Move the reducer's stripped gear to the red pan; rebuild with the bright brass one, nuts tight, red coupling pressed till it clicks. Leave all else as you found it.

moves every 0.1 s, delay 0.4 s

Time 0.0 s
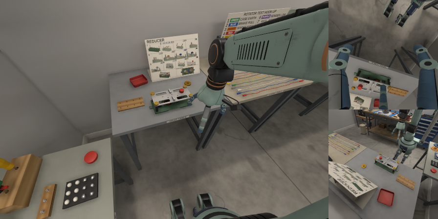C549 R540601331500600500401500484142t500418647i571541647m429541647e548507250

hold
R500497500
R500491500e500491500
R500483501e500482500
R500477502e500478500
R500474502500500500500e500478498
R500475500e500478498
R500479500e500478500
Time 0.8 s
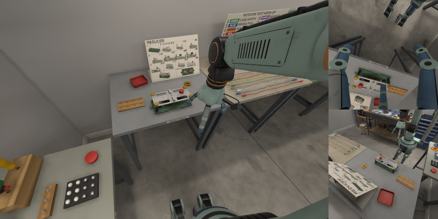C549 R540600331500600500401500484142t500418647i571541647m429541647e548508250

R500481501500500500500e500477501
R500481501e500477501
R500482500e500477501
R500487499e500478503
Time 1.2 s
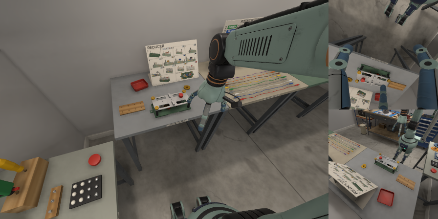C549 R540598332500600500401500484142t500418647i571541647m429541647e548508250

R500494499e500483504
R500501499499500500500
hold
hold
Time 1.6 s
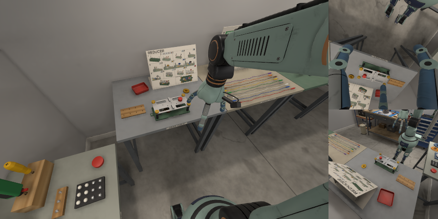C549 R540600333500600500401500484142t500418647i571541647m429541647e548507251

hold
hold
B504500500
B513500500
